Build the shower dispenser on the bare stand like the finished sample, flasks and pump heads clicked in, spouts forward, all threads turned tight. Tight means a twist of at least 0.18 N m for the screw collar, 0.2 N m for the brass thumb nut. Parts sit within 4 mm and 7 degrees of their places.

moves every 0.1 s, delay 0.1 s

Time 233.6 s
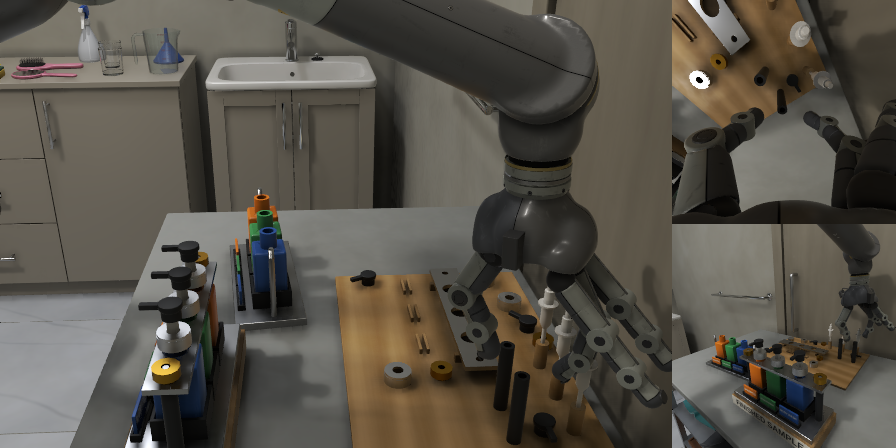C525 R548601391505600496583494445054t500460676i530625657m500538678r470623659e451503404

R500520501t500512500m500488500
R500520501m500488500
R500512500t500512500m500489500
R499506500t500505499m500492498r500502498
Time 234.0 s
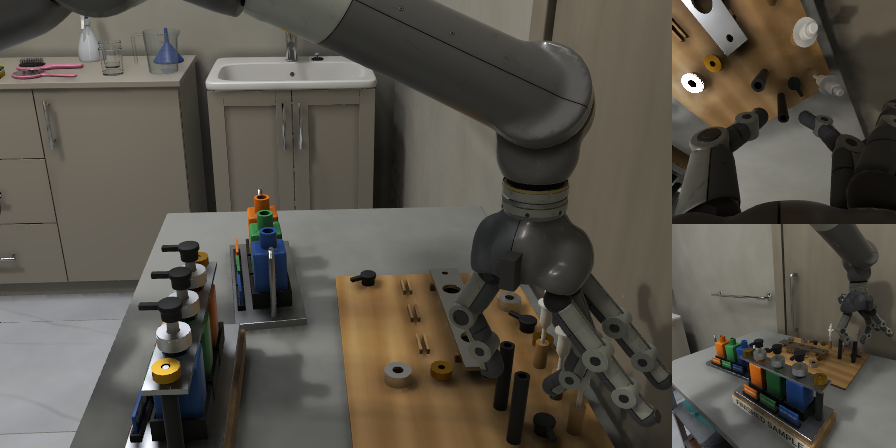C525 R549607391505600496583494445037t500468676i530625657m500529678r470622659e452506404

Rt500517494i500497503m500473489r500499500
Rt500502500i500499500m500495499r500503497
Rt500515495i500498502m500480492r500501499
Rt500513496i500493506m500484494r500498502
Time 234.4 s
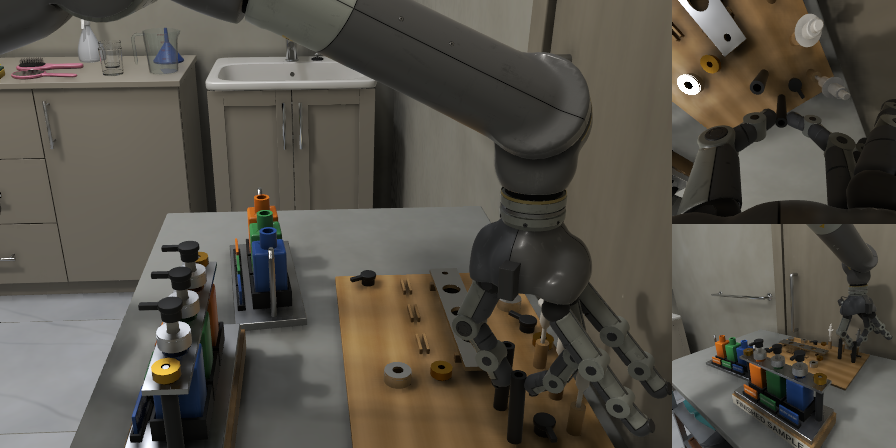C525 R548609391505600496583494445011t500478674i530623659m500513674r470619662e452507404

Rt500514496m500482493r500494505
R500499500i500492506m500484493r500493505
R500494500t500512496i500491507r500494504
R500486500i500493505m500483493r500495503
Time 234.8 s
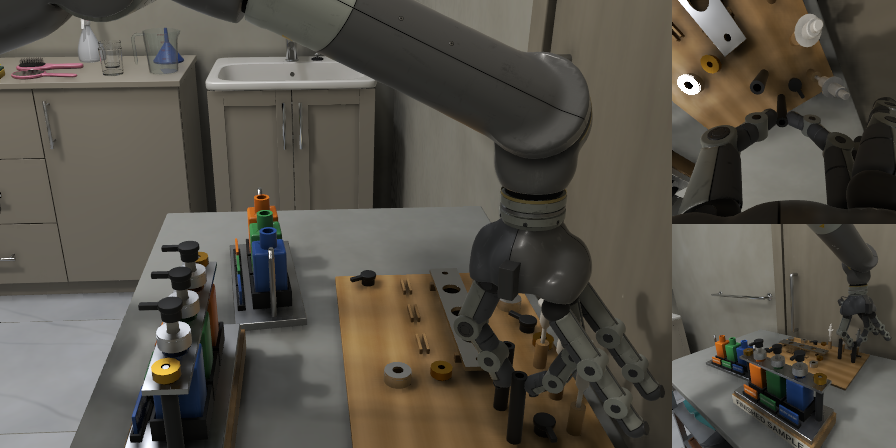C525 R548608391505600496583494445009t500480674i530616664m500513675r470614666e452507404

R499471500i500492505m500484493r500494504
R498458502t500511496i500496503r500493504
R491451508500498500500
R483452515500496500500
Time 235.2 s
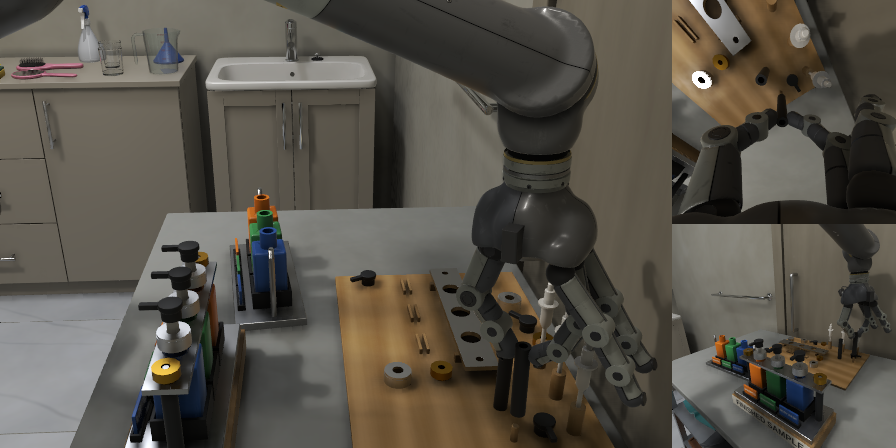C525 R548597392505600496583494445009t500480674i530604673m500513675r470606671e450501404

R471459525500493500500r500495502
R461470533500491501500
R457484538500490501500r500495502
R456494539500490501500r500495502
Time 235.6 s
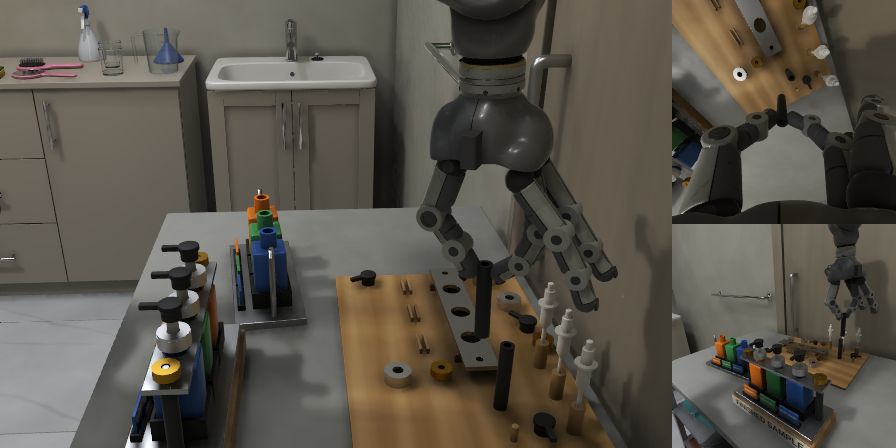C525 R536579402506600497588493453009t500480674i530607671m500513675r470600674e438481409

R455500539500490501500
R455500539500489501500
R455500539500489501500
R456500539500490501500
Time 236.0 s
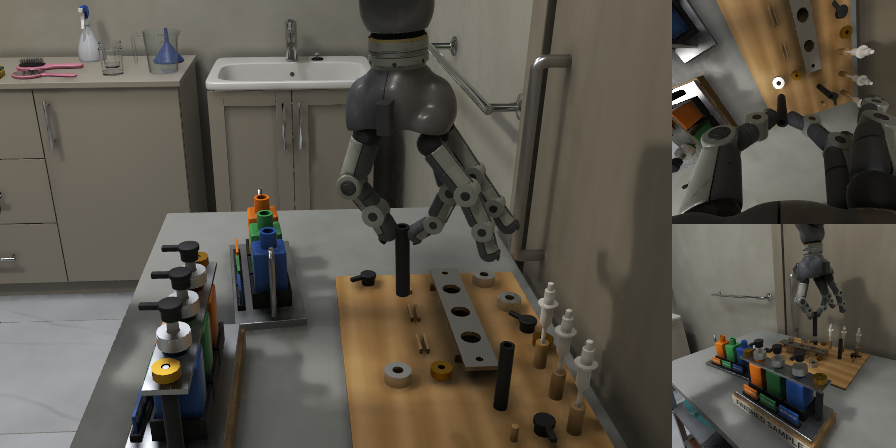C525 R517578419507600498595493468009t500480674i530607671m500513675r470595676e423466414

R456500539501490501500
R456499540501490501500
R456499538500490501500
R458500537500490501500
